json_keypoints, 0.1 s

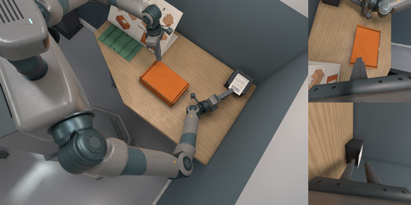R 829 -209 944, 99 7 -14, 14 1 99, 39. L 543 110 1020, 5 -38 -92, -74 -64 23, 0. Base. Camera 180 -358 2099, 20 23 -95, 89 -45 8
{"right": {"points": [710.5, -218.1, 960.2, 825.0, -209.5, 914.5, 833.1, -208.9, 973.0]}, "left": {"points": [536.7, 155.6, 1130.6, 535.3, 103.2, 1022.2, 550.0, 115.9, 1017.7]}, "base": [0.0, 0.0, 0.000]}

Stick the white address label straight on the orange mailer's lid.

{"right": {"points": [735.8, -216.7, 956.6, 850.2, -208.1, 910.6, 858.4, -207.6, 969.0]}, "left": {"points": [537.0, 156.0, 1130.4, 535.5, 103.3, 1022.1, 550.2, 116.1, 1017.5]}, "base": [0.0, 0.0, -0.001]}
